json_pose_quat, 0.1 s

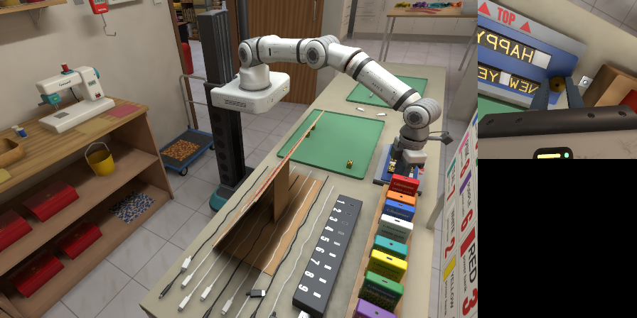R 755 -298 43, 0 -1 -100, 47 -88 1, 25. Base. Camera 706 -1102 642, -47 65 -59, 84 53 -9
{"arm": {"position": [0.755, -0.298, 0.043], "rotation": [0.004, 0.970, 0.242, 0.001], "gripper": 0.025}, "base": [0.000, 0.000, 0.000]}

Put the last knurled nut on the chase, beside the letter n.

{"arm": {"position": [0.754, -0.297, 0.041], "rotation": [0.004, 1.000, -0.029, 0.000], "gripper": 0.017}}
